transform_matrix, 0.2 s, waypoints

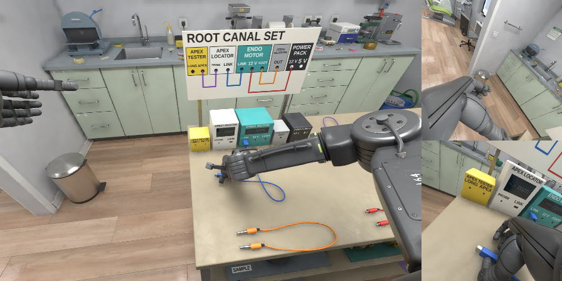R 566 -106 4, 8 25 -96, 96 -29 0, 22, tips 14 15 90, 14 64 91, 5 36 62, -8 34 55, -18 33 50. L 443 208 411, 76 -45 -47, -33 -89 32, 81, tips 13 10 103, 18 -89 104, 3 -89 105, -11 -90 102, -24 -88 86. Base. Head -7 41. Camera 137 -10 553, 74 -10 -66, -13 -99 0
right matrix: 0.279 0.957 0.079 0.566 0.924 -0.289 0.251 -0.106 0.263 0.003 -0.965 0.004; gripper: 0.022; thumb: 0.014 0.015 0.090; index: 0.014 0.064 0.091; middle: 0.005 0.036 0.062; ring: -0.008 0.034 0.055; little: -0.018 0.033 0.050
left matrix: 0.564 -0.327 0.759 0.443 0.091 -0.888 -0.450 0.208 0.821 0.323 -0.471 0.411; gripper: 0.081; thumb: 0.013 0.010 0.103; index: 0.018 -0.089 0.104; middle: 0.003 -0.089 0.105; ring: -0.011 -0.090 0.102; little: -0.024 -0.088 0.086
base: 0.000 0.000 0.000
head: -0.130 0.720

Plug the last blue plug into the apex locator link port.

right matrix: 0.281 0.956 0.083 0.559 0.922 -0.293 0.252 -0.103 0.265 0.005 -0.964 0.002; gripper: 0.023
left matrix: 0.562 -0.327 0.759 0.444 0.090 -0.889 -0.450 0.208 0.822 0.322 -0.470 0.411
